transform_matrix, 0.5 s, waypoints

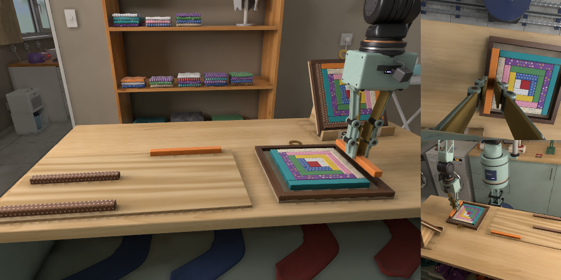R 714 -94 67, 0 0 -100, 3 100 0, 18. Base. Camera 105 340 371, 91 -7 -40, -8 -100 0
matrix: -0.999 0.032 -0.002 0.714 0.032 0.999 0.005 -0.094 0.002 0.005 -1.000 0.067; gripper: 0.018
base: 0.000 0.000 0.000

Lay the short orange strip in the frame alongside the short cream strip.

matrix: -1.000 0.028 -0.002 0.714 0.028 1.000 -0.001 -0.094 0.002 -0.001 -1.000 0.060; gripper: 0.011
